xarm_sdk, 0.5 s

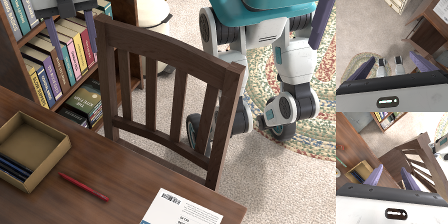R 212 -610 173, 0 0 -100, -4 100 0, 67. L 434 -77 273, 0 0 -100, 0 -100 0, 128. Camera 961 -578 802, -62 15 -77, 25 97 -1
right.set_servo_cartesian([211.7, -609.7, 173.1, 179.9, -0.1, -177.7])
right.set_gripper_position(447)
left.set_servo_cartesian([433.6, -76.8, 273.1, 180.0, 0.0, 0.1])
left.set_gripper_position(850)

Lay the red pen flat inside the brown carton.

right.set_servo_cartesian([318.3, -629.7, 153.7, 181.3, 0.2, -161.2])
right.set_gripper_position(241)
left.set_servo_cartesian([433.7, -76.7, 273.0, 180.0, 0.0, 0.1])
